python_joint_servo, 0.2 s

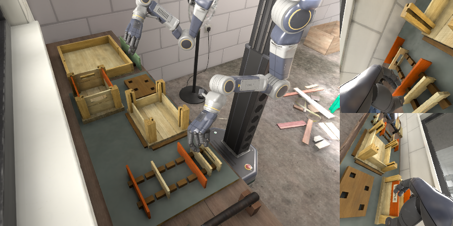R joints 53 26 -18 104 50 -103 -84, 455 -350 1027, 36 -19 -91, 46 89 0, 61, tips 15 9 124, 24 84 126, 6 84 125, -10 40 66, -22 39 60. L joints -27 -4 25 109 -20 -68 -6, 444 273 905, 1 41 -91, -100 2 0, 24, tips 15 -27 124, 24 -66 125, 7 -66 126, -10 -40 66, -21 -39 60. Torso joints 678. Base. Camera 783 668 1550, -34 -65 -68, -88 48 -1
right.servo_j([0.923, 0.461, -0.307, 1.809, 0.865, -1.803, -1.460])
right.gripper.move(0.061)
right.move_thumb(0.015, 0.009, 0.124)
right.move_index(0.024, 0.084, 0.126)
right.move_middle(0.006, 0.084, 0.125)
right.move_ring(-0.010, 0.040, 0.066)
right.move_little(-0.022, 0.039, 0.060)
left.servo_j([-0.467, -0.064, 0.431, 1.903, -0.343, -1.182, -0.099])
left.gripper.move(0.024)
left.move_thumb(0.015, -0.027, 0.124)
left.move_index(0.024, -0.066, 0.125)
left.move_middle(0.007, -0.066, 0.126)
left.move_ring(-0.010, -0.040, 0.066)
left.move_little(-0.021, -0.039, 0.060)
torso.move(0.678)
base.move(0.000, 0.000, 0.000)

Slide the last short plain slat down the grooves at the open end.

right.gripper.move(0.060)
right.move_index(0.024, 0.085, 0.126)
right.move_little(-0.021, 0.039, 0.060)
left.servo_j([-0.449, -0.098, 0.442, 1.845, -0.334, -1.090, -0.069])
left.move_ring(-0.010, -0.041, 0.065)
